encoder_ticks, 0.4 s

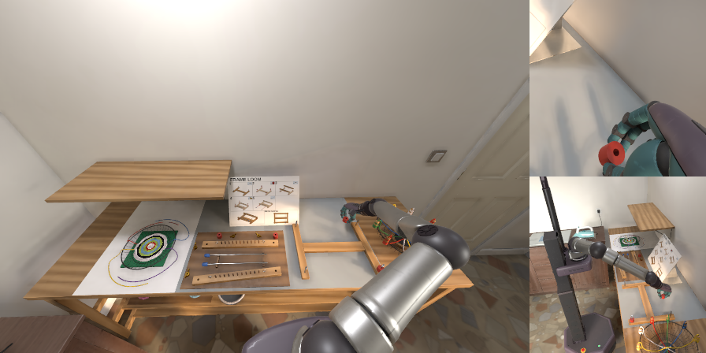R joints 69 74 42 62 -13 32 -55, 565 -423 118, 0 1 -100, 100 7 0, 18, tips 15 30 124, 24 65 125, 5 62 124, -10 42 56, -22 41 51. Torso joints 850. Base. Camera 27 134 890, 78 -15 -60, -19 -98 0
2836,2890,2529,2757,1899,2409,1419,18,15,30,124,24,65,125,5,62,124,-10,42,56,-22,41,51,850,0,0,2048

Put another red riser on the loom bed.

2770,2950,2443,2533,1926,2441,1558,3,17,50,117,22,52,121,5,54,121,-11,42,56,-22,41,51,850,0,0,2048
